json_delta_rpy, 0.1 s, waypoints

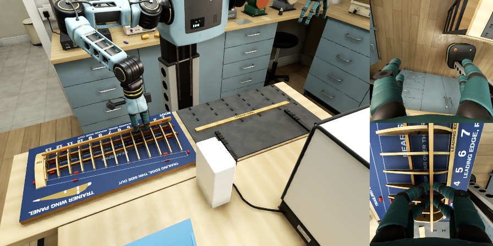R 331 -442 933, 0 0 -100, -98 19 0, 0, tips 18 -8 131, 19 9 131, -19 9 131, -19 -8 131. L 303 505 1111, 0 0 -100, 0 -100 0, 112, tips 19 66 131, 19 -66 131, -19 -66 131, -19 66 131. Base. Camera 946 -637 1482, -64 40 -66, 55 83 -3

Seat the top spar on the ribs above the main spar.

{"right": {"position": {"x": 0.2, "y": 0.0, "z": -12.2}, "rotation": {"roll": 0.0, "pitch": 0.0, "yaw": 0.5}, "thumb": {"thumb_x": 0.0, "thumb_y": 11.8, "thumb_z": -5.9}, "index": {"index_x": 0.0, "index_y": -19.7, "index_z": -10.2}, "middle": {"middle_x": 0.0, "middle_y": -19.8, "middle_z": -10.3}, "ring": {"ring_x": 0.0, "ring_y": 18.8, "ring_z": -10.2}}, "base": {"forward": 0.1, "left": 0.7, "turn_left": 0.0}}
